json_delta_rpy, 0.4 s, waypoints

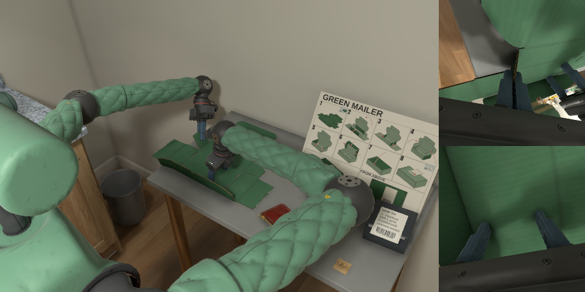R 752 184 17, 1 24 -97, 100 -2 0, 70. L 865 357 34, -58 -38 -72, -2 -88 47, 2. Base. Camera -44 -540 1007, 58 52 -63, 62 -78 -7

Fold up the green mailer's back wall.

{"right": {"position": {"x": -1.8, "y": 1.4, "z": -9.0}, "rotation": {"roll": 0.2, "pitch": -0.1, "yaw": 0.1}}, "left": {"position": {"x": -10.9, "y": 8.2, "z": 5.3}, "rotation": {"roll": -14.2, "pitch": -18.7, "yaw": -0.1}, "grip": 0.00}}
